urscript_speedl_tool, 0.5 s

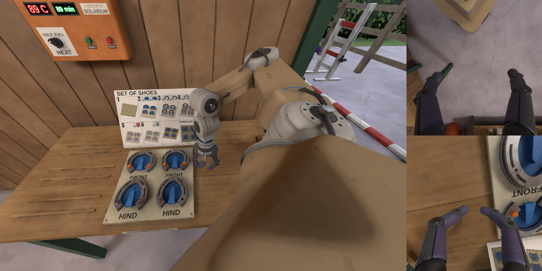R 10 529 352, 0 100 -1, -98 0 18, 22, tips 0 -19 146, 0 19 146. L -413 514 -183, 0 100 0, 10 0 -100, 126, tips 0 74 147, 0 -73 147. Base. Head -56 44. Camera 611, 0 70 72, 100 0 0

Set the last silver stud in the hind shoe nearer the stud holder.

speedl(in_tool([-0.192, -0.190, 0.000, 0.00, -0.01, -0.18]), a=5) # right
rq_move(210) # right
set_thumb([0.000, 0.000, 0.000]) # right
set_index([0.000, 0.000, 0.000]) # right
speedl(in_tool([0.001, -0.001, -0.001, 0.00, 0.00, 0.00]), a=5) # left
rq_move(0) # left
set_thumb([0.000, 0.000, 0.000]) # left
set_index([0.000, 0.000, 0.000]) # left
set_base([0.000, 0.000, 0.000])
set_head([0.00, 0.00])
